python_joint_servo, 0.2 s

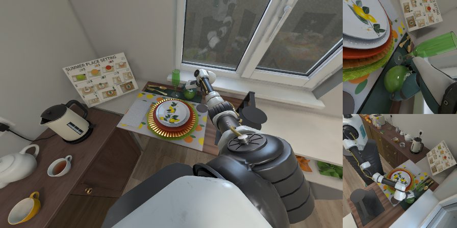R joints 36 38 52 58 -64 -74, 554 -541 64, 19 -24 -95, 77 64 0, 85, tips 15 -1 124, 21 98 125, 4 100 125, -13 95 122, -28 93 108. Torso joints 451. Base. Camera 55 -47 681, 51 -33 -79, -54 -84 0
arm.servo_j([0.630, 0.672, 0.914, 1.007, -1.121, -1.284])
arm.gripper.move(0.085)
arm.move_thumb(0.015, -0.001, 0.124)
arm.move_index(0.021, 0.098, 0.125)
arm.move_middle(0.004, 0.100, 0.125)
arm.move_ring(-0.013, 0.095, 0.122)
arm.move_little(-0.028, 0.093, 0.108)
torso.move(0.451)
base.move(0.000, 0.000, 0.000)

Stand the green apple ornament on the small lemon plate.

arm.servo_j([0.625, 0.678, 0.933, 1.009, -1.129, -1.271])
arm.gripper.move(0.070)
arm.move_thumb(0.015, 0.023, 0.125)
arm.move_index(0.021, 0.084, 0.126)
arm.move_middle(0.004, 0.090, 0.125)
arm.move_ring(-0.013, 0.092, 0.122)
arm.move_little(-0.028, 0.094, 0.108)
